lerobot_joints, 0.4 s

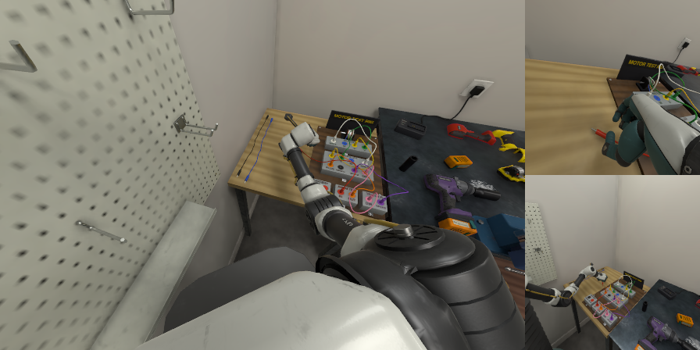R joints 28 16 67 -20 -66 80, 585 -455 53, 32 3 -95, 27 -96 6, 10, tips 18 30 106, 18 65 108, 6 44 75, -10 40 67, -22 39 59. Torso joints 422. Base. Head -22 53. Camera 63 -32 666, 55 -22 -81, -37 -93 0
{"j1.pos": 27.9, "j2.pos": 15.7, "j3.pos": 66.8, "j4.pos": -19.9, "j5.pos": -65.6, "j6.pos": 79.6, "grip.pos": 10, "thumb_x.pos": 17.7, "thumb_y.pos": 29.7, "thumb_z.pos": 106.4, "index_x.pos": 17.5, "index_y.pos": 64.8, "index_z.pos": 107.7, "middle_x.pos": 6.3, "middle_y.pos": 43.6, "middle_z.pos": 74.6, "ring_x.pos": -10.5, "ring_y.pos": 40.1, "ring_z.pos": 66.8, "little_x.pos": -21.6, "little_y.pos": 39.5, "little_z.pos": 59.1, "t1.pos": 421.9, "forward.pos": 0.0, "left.pos": 0.0, "turn_left.pos": 0.0, "pan.pos": -21.9, "tilt.pos": 53.4}

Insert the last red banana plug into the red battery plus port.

{"j1.pos": 28.6, "j2.pos": 15.7, "j3.pos": 58.0, "j4.pos": -18.4, "j5.pos": -56.7, "j6.pos": 86.5, "grip.pos": 10, "thumb_x.pos": 17.5, "thumb_y.pos": 29.0, "thumb_z.pos": 106.3, "index_x.pos": 16.8, "index_y.pos": 65.1, "index_z.pos": 107.7, "middle_x.pos": 6.3, "middle_y.pos": 43.3, "middle_z.pos": 74.4, "ring_x.pos": -10.5, "ring_y.pos": 40.2, "ring_z.pos": 66.9, "little_x.pos": -21.4, "little_y.pos": 39.5, "little_z.pos": 59.1, "t1.pos": 421.9, "forward.pos": 0.0, "left.pos": 0.0, "turn_left.pos": 0.0, "pan.pos": -21.9, "tilt.pos": 53.3}
